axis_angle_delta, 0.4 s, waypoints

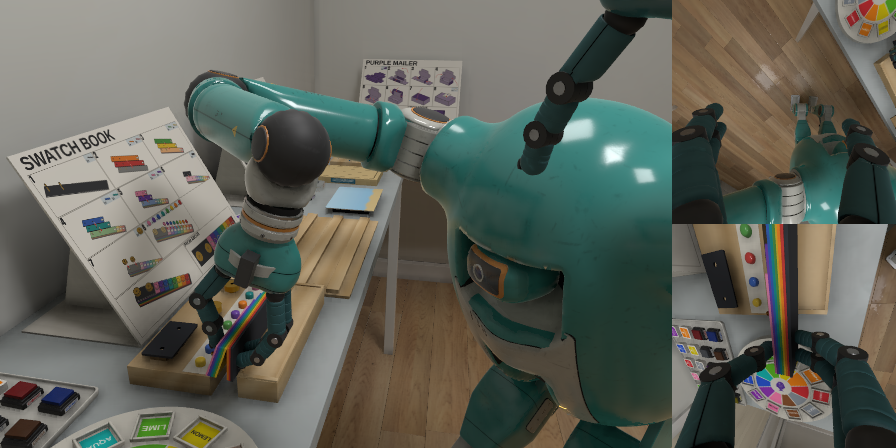R 498 -88 95, 23 -22 -95, -66 68 -32, 18, tips 0 -17 144, 12 18 146, -12 18 146. L 375 250 346, 0 0 -100, 0 -100 0, 126, tips 0 75 145, 12 -74 147, -12 -74 147. Base. Camera 687 393 431, -52 -77 -36, -83 56 0

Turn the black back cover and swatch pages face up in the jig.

right position: -0.8 1.0 -0.2; rotation: -0.74 -0.68 0.00 17.5; gripper: 0.4; thumb: 0.0 2.6 -1.4; index: 0.0 -2.2 -1.0; middle: 0.0 -2.4 -1.1
left position: 0.0 0.0 0.0
base: 0.0 0.0 0.0
